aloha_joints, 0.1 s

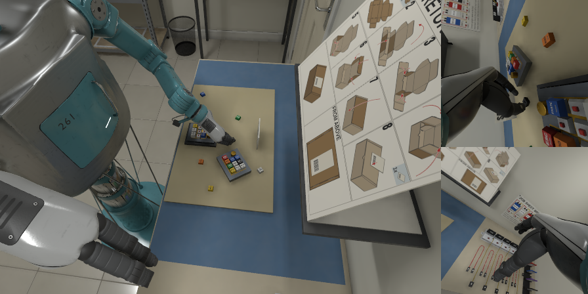R joints 126 54 -80 97 -92 97 -137, 472 -287 529, 0 0 -100, 100 0 0, 96, tips 15 -12 123, 21 106 124, 4 106 125. L joints 10 35 -38 116 -7 -62 1, 449 228 46, 38 47 -80, -78 62 0, 12, tips 15 -27 124, 15 -66 125, 6 -44 75. Torso joints 404. Base. Camera 628 -307 818, -20 52 -83, 95 32 -3
[0.174, 0.606, -0.659, 2.021, -0.114, -1.089, 0.020, 0.13, 0.015, -0.027, 0.124, 0.015, -0.066, 0.125, 0.006, -0.044, 0.075, 2.195, 0.945, -1.392, 1.694, -1.605, 1.688, -2.399, 1.00, 0.015, -0.012, 0.123, 0.021, 0.106, 0.124, 0.004, 0.106, 0.125, 0.404, 0.000, 0.000, 0.000]

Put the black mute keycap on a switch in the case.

[0.167, 0.569, -0.669, 2.007, -0.201, -1.117, 0.039, 0.13, 0.015, -0.028, 0.124, 0.015, -0.066, 0.126, 0.006, -0.044, 0.075, 2.195, 0.945, -1.392, 1.694, -1.605, 1.688, -2.399, 1.00, 0.015, -0.012, 0.123, 0.021, 0.106, 0.124, 0.004, 0.106, 0.125, 0.404, 0.000, 0.000, 0.000]
